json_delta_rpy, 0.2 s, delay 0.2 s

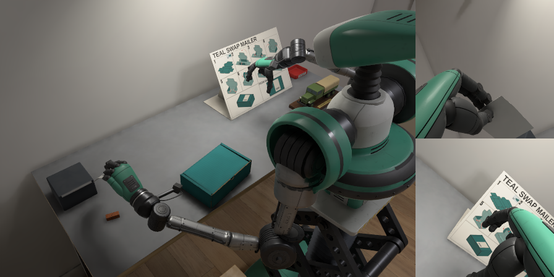R 482 -123 220, 14 1 -99, 99 9 14, 81, tips 15 -1 125, 23 95 126, 6 95 126, -10 40 66, -21 39 60. L 463 521 183, 90 14 -41, -40 -6 -91, 0, tips 15 -40 123, 23 -52 125, 6 -51 125, -11 -43 56, -22 -42 51. Base. Camera -263 754 919, 58 -48 -65, -64 -77 0

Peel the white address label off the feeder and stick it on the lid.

{"base": {"forward": -5.0, "left": -15.1, "turn_left": 0.0}}
